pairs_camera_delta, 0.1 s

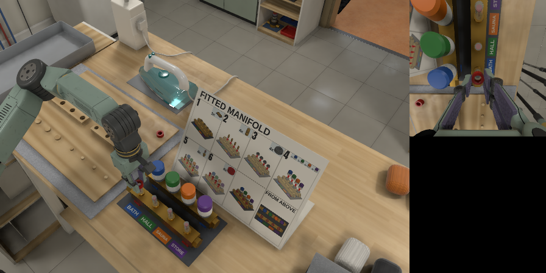R -191 127 1042, 1 65 76, -64 59 -49, 24. Base. Camera 981, -1 -65 -76

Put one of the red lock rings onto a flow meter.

position x=+0 y=+9 z=+11 rotation rx=+0.0 ry=+0.0 rz=-0.1 grip=-24
